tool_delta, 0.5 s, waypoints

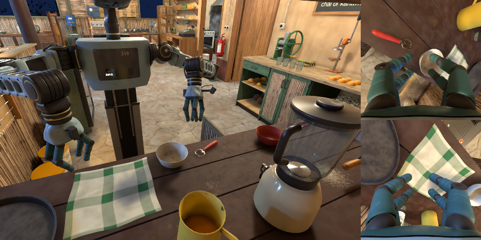R -297 363 391, 0 100 0, 49 0 87, 32, tips 19 -25 131, 19 24 131, -19 24 131, -19 -24 131. L 66 369 658, 1 88 -47, -44 -41 -80, 31, tips 19 24 131, 19 -23 131, -19 -23 131, -19 23 131. Camera 1400, 1 50 87, 100 -2 0

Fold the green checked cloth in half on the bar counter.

R507494524500500475502t500499500i500502500m500502500r500498500 L456584560522498465502t500501500i500498500m500498500r500502500
